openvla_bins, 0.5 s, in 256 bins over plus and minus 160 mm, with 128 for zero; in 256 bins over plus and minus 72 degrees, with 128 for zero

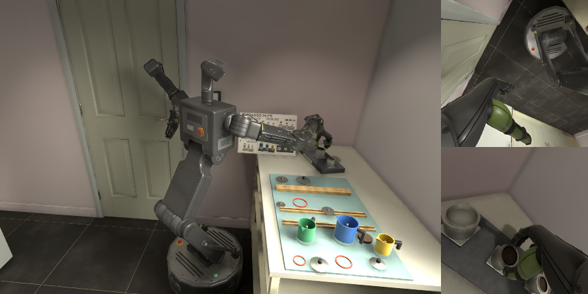R 653 -1 1661, -2 90 43, 96 -9 25, 53, tips 15 13 125, 24 81 126, 6 81 125, -10 41 65, -21 40 59. L -338 -108 1697, -37 63 -68, 5 -72 -69, 96, tips 15 12 123, 21 -106 124, 4 -106 125, -13 -107 122, -28 -104 102. Base. Camera 785, 2 -91 -42

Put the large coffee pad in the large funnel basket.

129 114 90 127 123 126 176 128 124 128 128 133 128 128 132 128 128 128 128 128 127 129 128 128 128 128 128 128 255 128 128 128 128 128 128 128 128 128 128 128 128 128 128 128 128 128 128
